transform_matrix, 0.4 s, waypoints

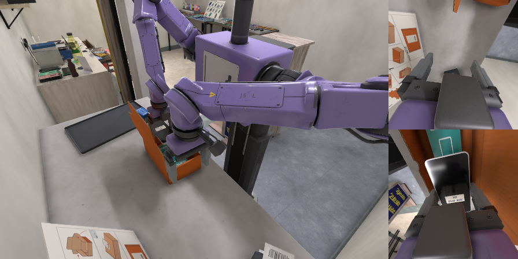R 337 -104 929, 1 -1 -100, 100 5 1, 79. L 402 233 1053, 0 2 -100, -100 -4 0, 94. Base. Camera 577 529 1465, -42 -66 -63, -84 54 0
right matrix: -0.046 0.999 0.013 0.337 0.999 0.046 -0.015 -0.104 -0.015 0.012 -1.000 0.929; gripper: 0.079
left matrix: 0.038 -0.999 -0.003 0.402 -0.999 -0.038 0.020 0.233 -0.020 0.003 -1.000 1.053; gripper: 0.094
base: 0.000 0.000 0.000

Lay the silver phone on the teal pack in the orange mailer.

right matrix: -0.038 0.999 0.009 0.333 0.999 0.038 -0.003 -0.039 -0.003 0.009 -1.000 0.927; gripper: 0.077
left matrix: 0.038 -0.999 -0.003 0.402 -0.999 -0.038 0.019 0.233 -0.019 0.002 -1.000 1.054
